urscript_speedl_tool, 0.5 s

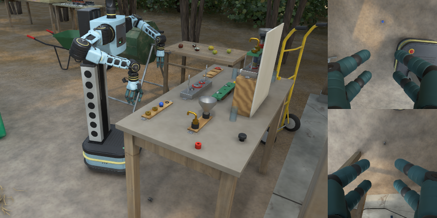R -163 688 1450, 0 100 0, 59 0 81, 34, tips 18 -25 131, 19 25 131, -19 26 131, -19 -26 131. L -12 689 2177, 0 100 0, -11 0 -99, 33, tips 19 25 131, 19 -25 131, -19 -25 131, -19 25 131. Base. Camera 1481, 1 46 89, 100 -3 0

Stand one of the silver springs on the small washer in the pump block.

speedl(in_tool([0.001, 0.000, 0.093, 0.00, 0.00, 0.00]), a=5) # right
rq_move(177) # right
set_thumb([0.000, 0.000, 0.000]) # right
set_index([0.000, 0.000, 0.000]) # right
set_middle([0.000, 0.000, 0.000]) # right
set_ring([0.000, 0.000, 0.000]) # right
speedl(in_tool([0.000, 0.000, 0.094, 0.00, 0.00, 0.00]), a=5) # left
rq_move(178) # left
set_thumb([0.000, 0.000, 0.000]) # left
set_index([0.000, 0.000, 0.000]) # left
set_middle([0.000, 0.000, 0.000]) # left
set_ring([0.000, 0.000, 0.000]) # left
set_base([0.000, 0.000, 0.000])
